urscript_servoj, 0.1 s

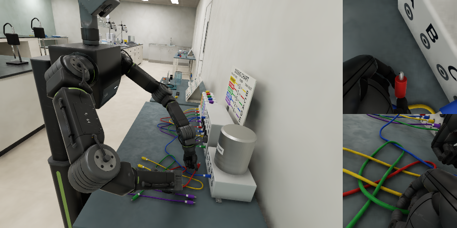R joints 43 46 -82 82 113 -42 -45, 399 -137 4, -40 22 -89, 48 88 0, 0, tips 15 31 91, 16 45 93, 5 36 58, -8 34 53, -17 33 47. L joints 57 7 -91 65 -130 59 -10, 549 -66 30, 32 -69 -65, -1 -69 72, 0, tips 14 -30 90, 17 -42 92, 6 -38 52, -9 -36 47, -18 -35 43. Torso joints 871. Base. Camera 415 -748 628, -2 91 -41, 99 6 9
servoj([0.7497, 0.8054, -1.4333, 1.4372, 1.9669, -0.7373, -0.7886]) # right
rq_move(255) # right
set_thumb([0.015, 0.031, 0.091]) # right
set_index([0.016, 0.045, 0.093]) # right
set_middle([0.005, 0.036, 0.058]) # right
set_ring([-0.008, 0.034, 0.053]) # right
set_little([-0.017, 0.033, 0.047]) # right
servoj([0.9996, 0.1181, -1.5888, 1.1300, -2.2678, 1.0304, -0.1804]) # left
rq_move(255) # left
set_thumb([0.014, -0.030, 0.090]) # left
set_index([0.017, -0.042, 0.092]) # left
set_middle([0.006, -0.038, 0.052]) # left
set_ring([-0.009, -0.036, 0.047]) # left
set_little([-0.018, -0.035, 0.043]) # left
set_torso([0.871])
set_base([0.000, 0.000, 0.0000])

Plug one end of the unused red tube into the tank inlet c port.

servoj([0.7477, 0.8052, -1.4335, 1.4372, 1.9667, -0.7355, -0.7891]) # right
set_thumb([0.015, 0.037, 0.088]) # right
set_index([0.017, 0.038, 0.088]) # right
set_middle([0.005, 0.036, 0.056]) # right
set_ring([-0.008, 0.034, 0.051]) # right
set_little([-0.017, 0.033, 0.045]) # right
servoj([0.9995, 0.1170, -1.5890, 1.1278, -2.2682, 1.0299, -0.1810]) # left
rq_move(254) # left
set_thumb([0.015, -0.037, 0.087]) # left
set_index([0.017, -0.036, 0.088]) # left
set_ring([-0.009, -0.037, 0.046]) # left
set_little([-0.018, -0.034, 0.043]) # left
set_base([0.000, 0.000, 0.0003])
